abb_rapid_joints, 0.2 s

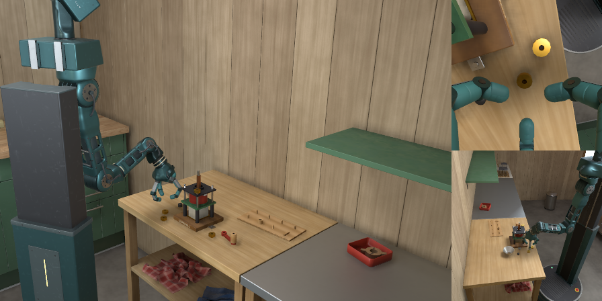R joints 16 4 106 -34 -88 -125, 400 -154 923, -1 0 -100, -25 97 0, 46, tips 0 -31 136, 27 16 137, -27 16 136. Torso joints 802. Base. Camera -1236 -938 1766, 90 28 -33, 31 -95 2
MoveAbsJ [15.6,3.9,105.9,-34.0,-87.9,-125.5], vmax, fine, tool0;
g_MoveTo 45.7;
Set_thumb [0.0,-31.0,135.9];
Set_index [27.0,15.6,136.7];
Set_middle [-27.1,15.6,136.5];
Set_torso [802.2];
Set_base [0.0,0.0,0.0];

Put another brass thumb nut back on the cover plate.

MoveAbsJ [15.1,3.7,100.8,-34.8,-83.9,-121.6], vmax, fine, tool0;
g_MoveTo 46.2;
Set_thumb [0.0,-31.3,135.8];
Set_index [27.0,15.4,136.8];
Set_middle [-27.3,15.4,136.4];
Set_base [-0.3,0.0,0.0];
